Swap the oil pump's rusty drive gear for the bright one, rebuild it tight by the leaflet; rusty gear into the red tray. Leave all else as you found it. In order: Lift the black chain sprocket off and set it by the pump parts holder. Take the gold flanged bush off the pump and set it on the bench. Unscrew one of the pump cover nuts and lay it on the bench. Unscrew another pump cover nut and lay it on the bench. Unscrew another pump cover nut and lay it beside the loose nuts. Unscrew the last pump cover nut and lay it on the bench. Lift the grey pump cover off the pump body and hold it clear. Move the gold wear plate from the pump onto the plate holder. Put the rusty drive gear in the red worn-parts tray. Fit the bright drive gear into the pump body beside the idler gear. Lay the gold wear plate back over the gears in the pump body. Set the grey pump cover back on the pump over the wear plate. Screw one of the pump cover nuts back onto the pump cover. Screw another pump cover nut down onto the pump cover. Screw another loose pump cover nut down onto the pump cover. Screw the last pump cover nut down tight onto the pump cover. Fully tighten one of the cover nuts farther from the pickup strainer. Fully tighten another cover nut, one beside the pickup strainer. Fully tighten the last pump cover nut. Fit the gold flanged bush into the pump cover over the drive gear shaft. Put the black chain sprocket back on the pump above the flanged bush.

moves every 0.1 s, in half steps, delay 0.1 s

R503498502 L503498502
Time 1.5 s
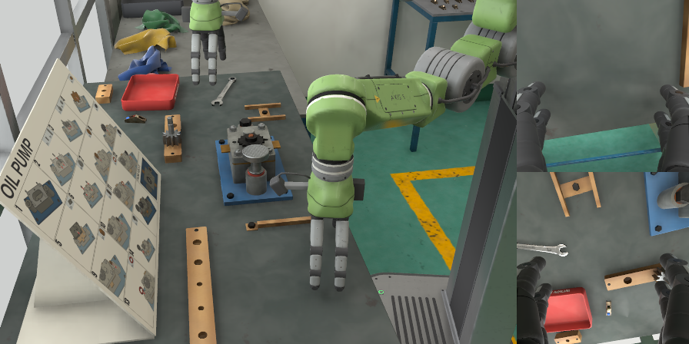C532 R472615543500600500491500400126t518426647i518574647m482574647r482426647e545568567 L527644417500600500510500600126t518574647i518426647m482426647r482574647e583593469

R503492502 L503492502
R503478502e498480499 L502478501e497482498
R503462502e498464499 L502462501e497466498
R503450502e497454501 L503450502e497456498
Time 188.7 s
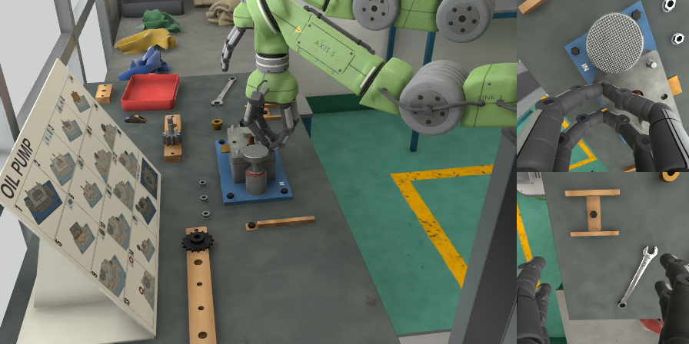C532 R497623569500600500401500487126t518426647i518574646m482574647r482425647e565579536 L507629481500600500407500537000t518507643i518492645m482496645r482505645e571591444

L496502499501466498500t500486492i500526484m500525483r500474483
L498498499t500498499i500509496m500506495r500493495
L501496498t500507503i500495501m500492501r500507501
L504494498502510501500t500509503i500493501m500490501r500509501
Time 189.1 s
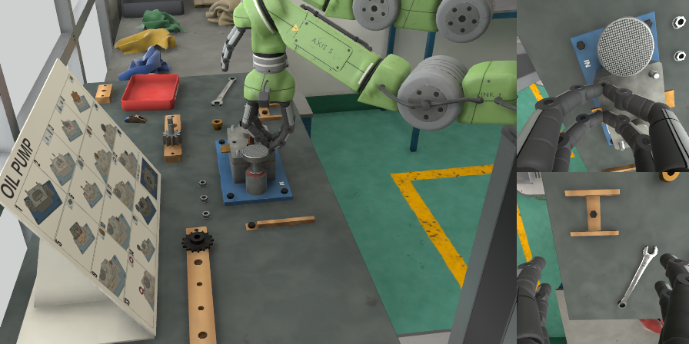C532 R497623569500600500401500487126t518426647i518574646m482574647r482425647e565579536 L506629481501600499401501517000t518507643i518492645m482495645r482505645e570589445

L508494496502546501500t500510504i500492502
L514496493502580501500t500503502i500496502m500496501r500504501
L517498490500598500500t500499501i500500501
L515500488499602502500t500496499i500503500m500502500r500498500
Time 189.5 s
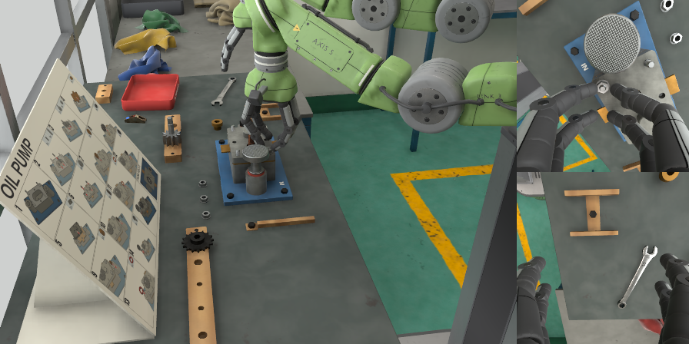C532 R497623569500600500401500487126t518426647i518574646m482574647r482425647e565579536 L507628480500600500416500554014t518515647i518485647m482486646r482514646e571591444

L513500487500602500500t500493499i500506499m500504500r500495500
L510500485500596500500t500493499i500506499m500504500
L505500489500560500500t500495500i500505500m500504500r500495500
L503500495500522500500t501500500i500504500m500505500r500495500
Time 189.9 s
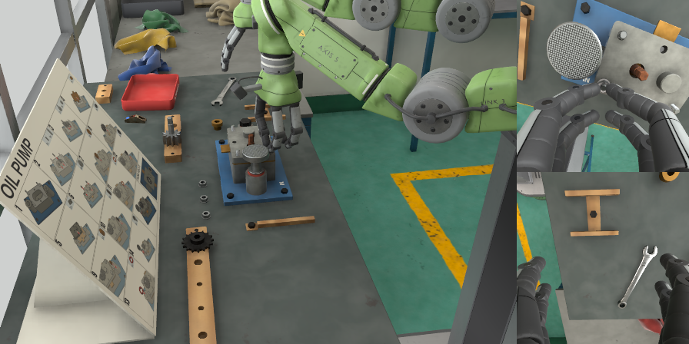C532 R497623569500600500401500487126t518426647i518574646m482574647r482425647e565579536 L509629478500600500466500594003t518510647i518490646m482489646r482510647e572594443

Lt500501500i500505500r500495500
Lm500505500
Lt500492497i500509496m500508496r500492496
L502502501501496498500
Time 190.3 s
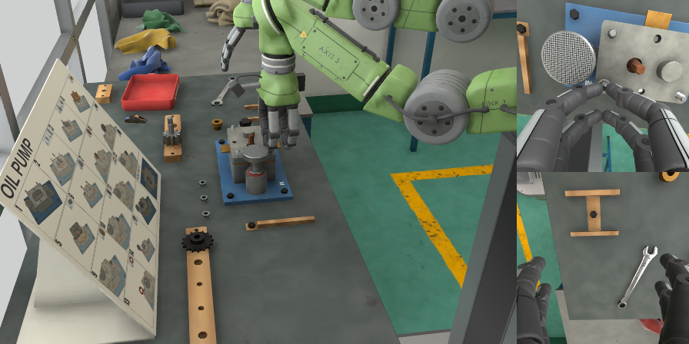C532 R497623569500600500401500487126t518426647i518574646m482574647r482425647e565579536 L509628477500600500475500597002t518510647i518493647m482493647r482506647e572594443

L501502503501488498500i500508496r500492496
L500502507500454500500i500509496
L498502511500418500500i500510496
L495502511500400500500t500495498i500509496m500507497
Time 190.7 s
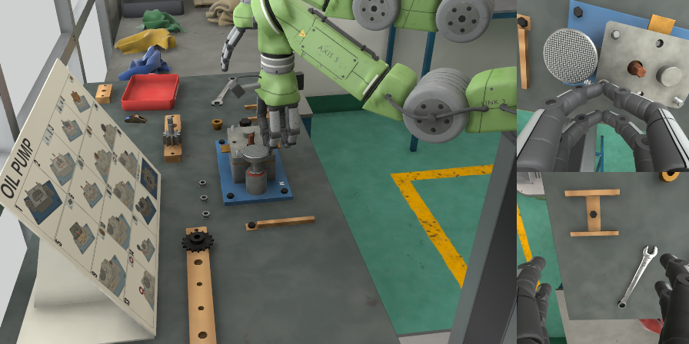C532 R497623569500600500401500487126t518426647i518574646m482574647r482425647e565579536 L509628478500600500462500593000t519506646i518492647m482493646r482505646e572593443

L490502510500396500500t500494498i500511496m500509497r500491496
L490502508502394501500t500493497i500512494m500510495r500490495
L489502505502402501500r500489495
L493502503502438501500t500496498i500509496m500507497r500493497
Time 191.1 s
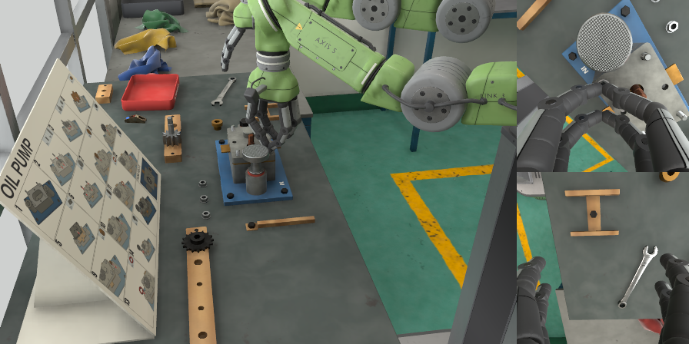C532 R497623569500600500401500487126t518426647i518574646m482574647r482425647e565579536 L506628481500600500406500535000t519506646i518492647m482494646r482505646e571588444

L500502500500484500500t500502499i500501498m500499499r500501499
L508502496501538498500t500506501i500497500m500495501r500506501
L514500493501580498500t500507501i500496500m500495501r500506501
L516500491502598501500t500506502i500496501r500505501
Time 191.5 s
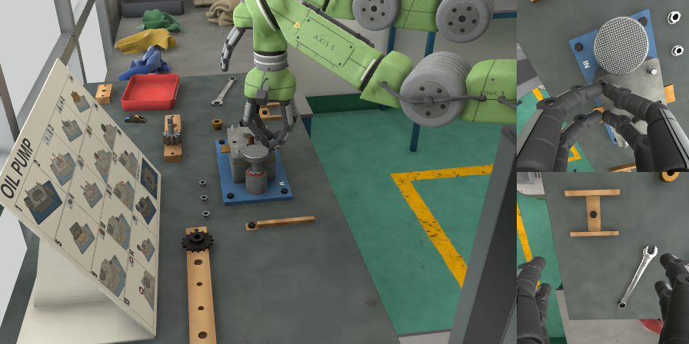C532 R497623569500600500401500487126t518426647i518574646m482574647r482425647e565579536 L506628481500600500405500531000t519507645i518491646m482492646r482507646e571588444

L515498488502602501500t500499500i500501500m500502500r500497500
L513500485500602500500t500495500i500504500m500505500r500495500
L510500485500596500500i500501500
L506502492500558500500t500495500i500499500m500505500r500496500
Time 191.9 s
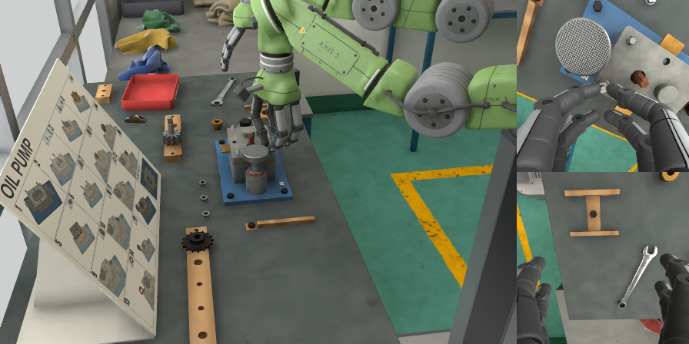C532 R497623569500600500401500487126t518426647i518574646m482574647r482425647e565579536 L509628478500600500458500591003t519509647i518491647m482492647r482508647e573593443

L502502497500512500500t500496498i500507497m500506497r500493497
L499502504500458500500t500496498i500509497m500507496r500492496
L497502508500418500500t500494498i500511497m500509496r500490496
L495500511501398498500t500495498i500510497m500509496r500490496
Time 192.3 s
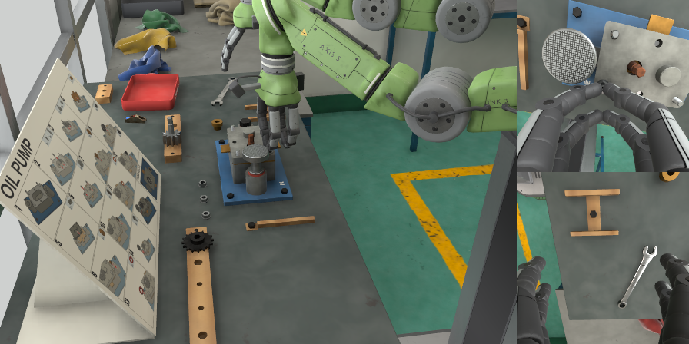C532 R497623569500600500401500487126t518426647i518574646m482574647r482425647e565579536 L509628478499600500462500593000t519507646i518492646m482494646r482506647e573592443

L492502512501394498500r500491496
L490502508500394500500
L489502505500402500500i500510496r500491496
L493502503500438500500t500498499i500506497m500506497r500494497
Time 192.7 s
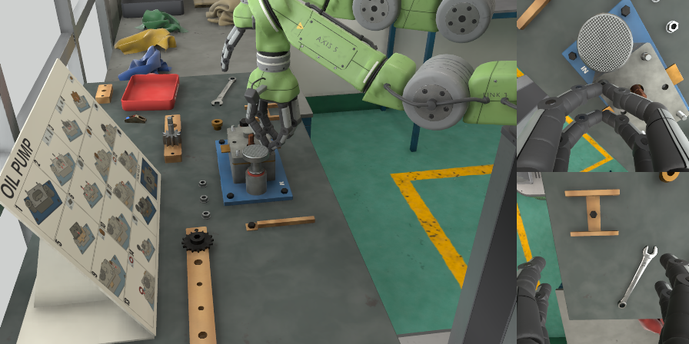C532 R497623569500600500401500487126t518426647i518574646m482574647r482425647e565579536 L506628481500600500406500535000t518506646i518492647m482494646r482505647e571586444

L500502500500484500500t500502500i500500499m500499499r500501499
L508500496502538501500t500506501i500496500m500495500r500506500
Re499502502 L514500493502580501500t500506501i500495500r500506500e510500492
L516500491500598500500t500506501m500496501e510504492
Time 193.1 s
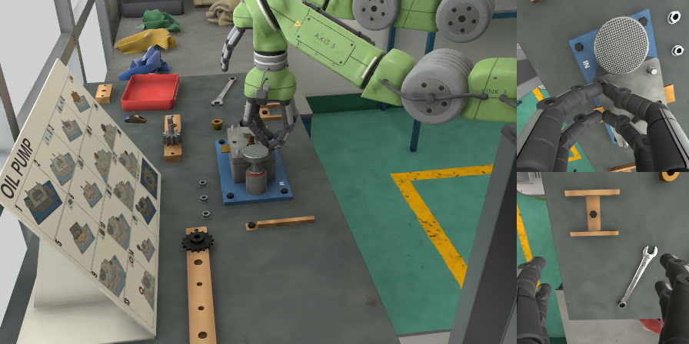C532 R497623569500600500401500487126t518426647i518574646m482574647r482425647e565579536 L506628480500600500408500538002t518509646i518491646m482491646r482508646e572586444

L515498488500602500500t500498500i500502500m500502500r500497500
L513502485500602500500t500495500m500504500
L509500487500594500500t500497500i500504500m500505500
L506500492500558500500t500502500i500504500m500504500r500496500
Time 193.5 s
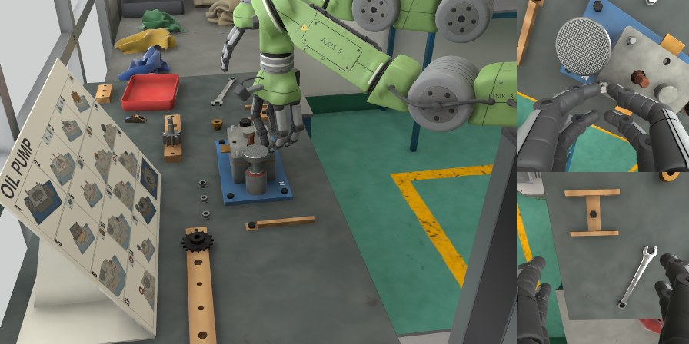C532 R497623569500600500401500487126t518426647i518574646m482574647r482425647e565580536 L509628478499600500458500591003t518509647i518491646m482492646r482508646e574590442

L502500497500512500500i500504500m500504500r500497500
L499502504501460498500i500505500
L496502509501418498500t500490496i500510495m500511494r500489494
L494502513500398500500t500482492i500521488m500522487r500478487
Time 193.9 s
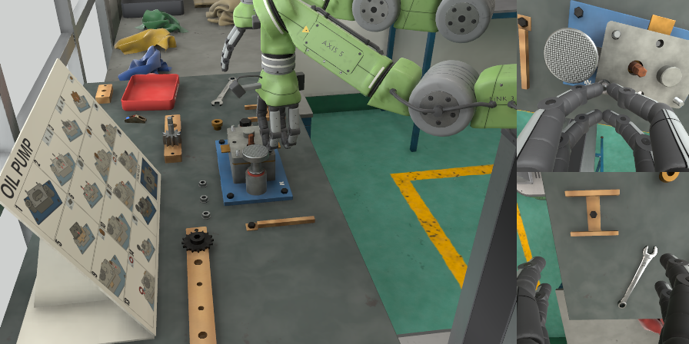C532 R497623569500600500401500487126t518426647i518574646m482574647r482425647e565580536 L509628478500600500455500589003t519512647i518493647m482493647r482507647e573588443

L491502513500396500500t500477488i500529481m500531480r500469480
L489502509500396500500m500530481
L488500507502402501500m500529481r500471481
L492500504502440501500t499486492i500522487m500521487r500479487
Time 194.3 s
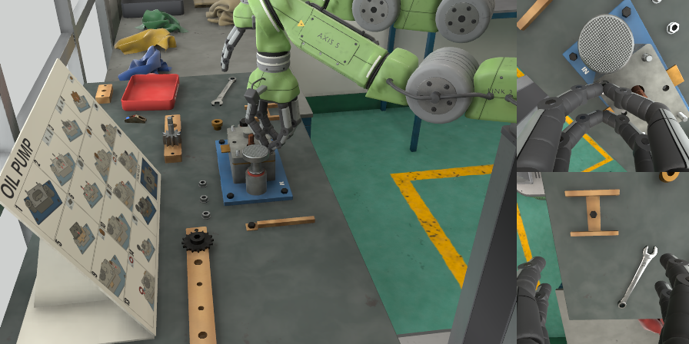C532 R497623569500600500401500487126t518426647i518574646m482574647r482425647e565580536 L506628480500600499406500535000t519507645i518493646m482495646r482505646e572583444

L499500502502486501500t499496498i500508496m500506496r500494496
L507500497502538501500t499504501i500497500m500494501r500506501
L513500495500580500500t500506502i500495500m500493501r500507501
L516500491500600500500t500507502i500494501
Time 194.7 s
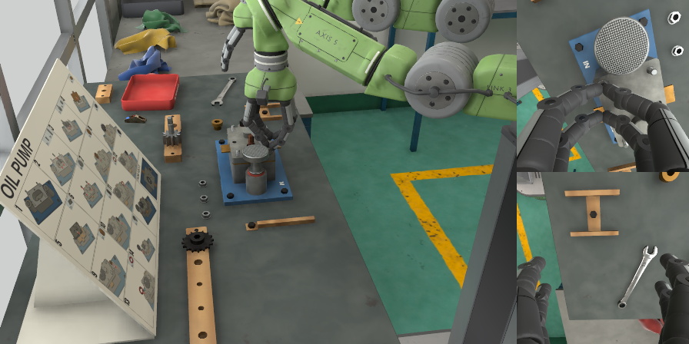C532 R497623569500600500401500487126t518426647i518574646m482574647r482425647e565580536 L506628481500600500405500530000t518507645i518492646m482494645r482506645e572583444

L515500488500602500500t500503501i500501501m500502501r500498501
L512498486500602500500i500504500
L510500485501596498500i500505500m500505500r500495500
Re497498501 L507500490501560498500t500498499i500503499m500502499r500498499e497520498
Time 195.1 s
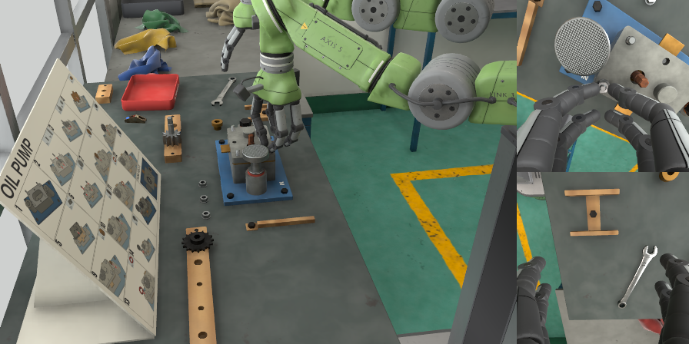C532 R497623569500600500401500487126t518426647i518574646m482574647r482425647e565580536 L509628478500600500458500591006t518512647i518490647m482492647r482508647e574589442

L503502495500522500500t500491497i500511495m500510495r500490495
Li500511495m500511495r500489495
Lt500492497i500511495m500511495r500489495
Lm500511495r500489495
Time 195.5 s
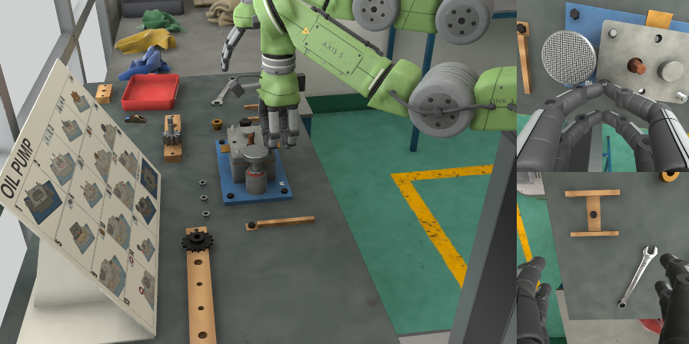C532 R497623569500600500401500487126t518426647i518574646m482574647r482425647e565579536 L509628477500600500475500597000t518507645i518493646m482494646r482506646e574591442

L502500501500496500500t500494497i500512494m500512494r500488494
L502500501500488500500t500493497i500513494m500513494r500487494
L498500506501454498500i500515493m500514493r500485493
L495500511503418499500t500492496i500516492m500516492r500484492
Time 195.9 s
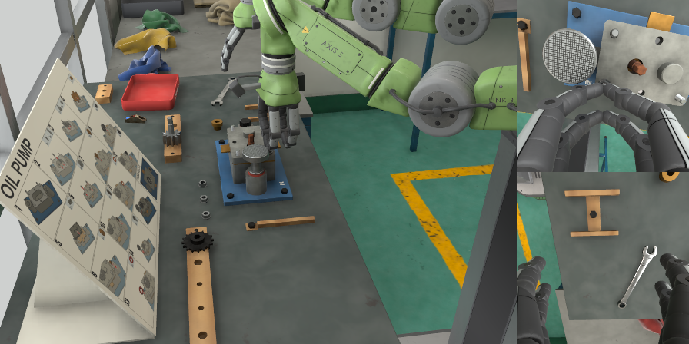C532 R497623569500600500401500487126t518426647i518574646m482574647r482425647e565579536 L509628478500600500462500592000t518507645i518493646m482494646r482505646e573589443

L492500512502400501500t500491495i500517491m500517491r500483491
L490500510500396500500t500490495i500519490m500518490r500482490
L487500508500396500500t500489495i500520490m500519490r500481490
L488500504500404500500
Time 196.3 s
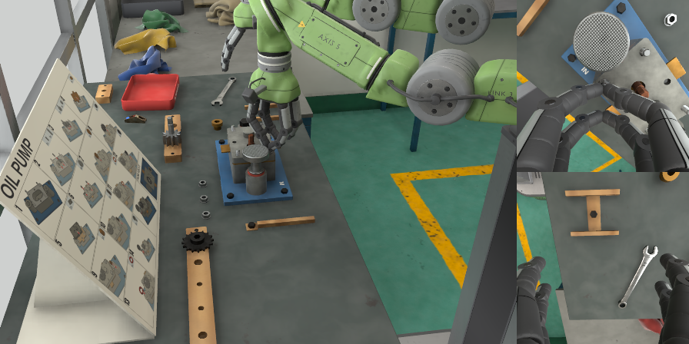C532 R497623569500600500401500487126t518426647i518574646m482574647r482425647e565579536 L507628480500600500414500551000t518507645i518493646m482495646r482505646e572586443

L493500500500442500500t500493497i500515493m500514493r500487493
L499500497502488501500t500500499i500504498m500502498r500498498
L508500496502542501500t500505501i500496500m500494501r500506501
L513500492500582500500t500506502i500495501m500494501r500506501
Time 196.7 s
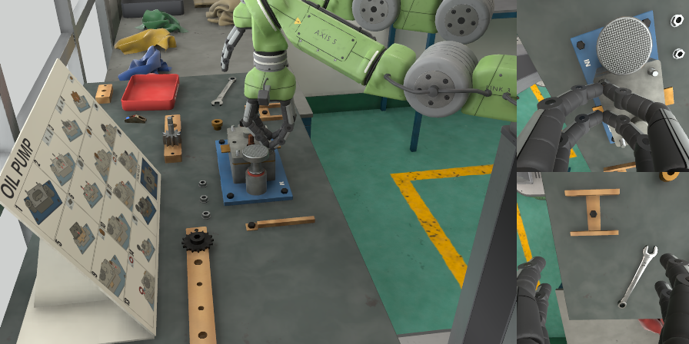C532 R497623569500600500401500487126t518426647i518574646m482574647r482425647e565579536 L506628481500600500403500523000t518507645i518493646m482494645r482506645e571583444

L514500490500602500500t500506502i500494501m500495501
L515498488502604501500t500500501i500501501m500502501r500498501
L513500485502604501500t500495500i500504500m500504500r500496500
L510500485500596500500i500505500m500505500r500495500
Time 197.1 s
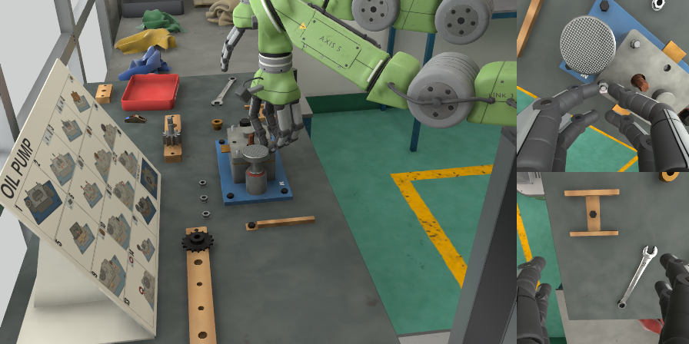C532 R497623569500600500401500487126t518426647i518574646m482574647r482425647e565579536 L508628479500600500442500581007t518512647i518489647m482490647r482510647e573587443

L507502490500558500500t500495500i500501500m500505500r500495500
L504502498500512500500t500496499i500506498m500505498r500495498
L499502504500458500500t500495497i500509496m500508496r500492496
L496502509498418499500t500494497i500511495m500510495r500490495e494488506
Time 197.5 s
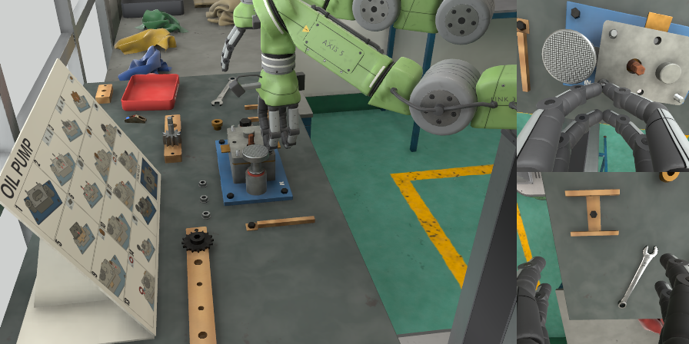C532 R497623569500600500401500487126t518426647i518574646m482574647r482425647e565579536 L509628478500600500469500595000t519506646i518492647m482494647r482506647e574589442

L494502513500398500500e490486508
L490502510500394500500t500493498i500512496m500511496r500489496
L490502508501394498500t500493497i500513495m500512495r500488495
L489502505501402498500t500493497
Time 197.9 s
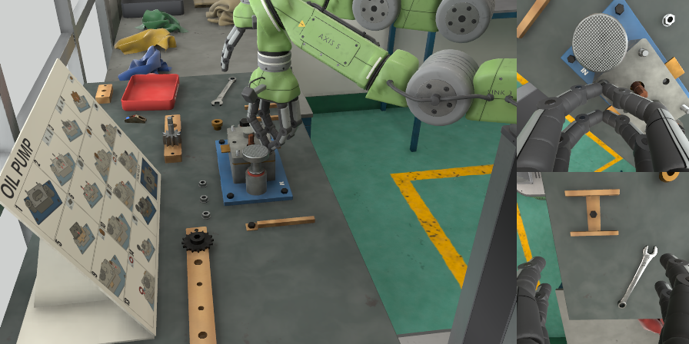C532 R497623569500600500401500487126t518426647i518574646m482574647r482425647e565579536 L507628480500600499414500551000t518506646i518492647m482494646r482506647e572586443

L493502503502440501500t500496498i500509496m500508496r500492496
L498502499502484501500t500501499i500501498m500500498r500500498
L508500496500538500500t500505501i500496500m500494500r500506500
L512500493500578500500t500506501i500495500
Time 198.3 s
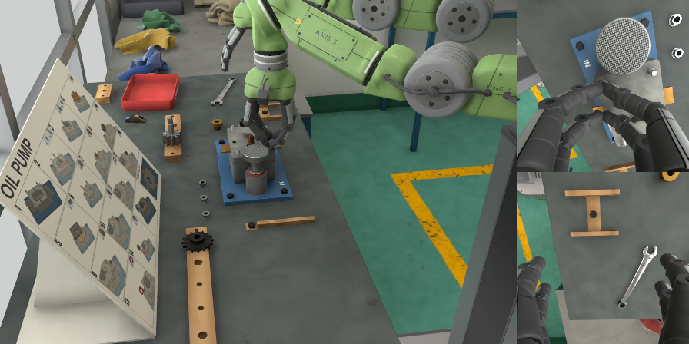C532 R497623569500600500401500487126t518426647i518574646m482574647r482425647e565579536 L506628481500600500405500530000t518507646i518492646m482493646r482507646e572584444

L516500491500598500500t500506501
L515500488500602500500t500498500i500502500m500502500r500498500
L513500485500604500500t500495500i500504500m500505500r500495500
L510500485500596500500
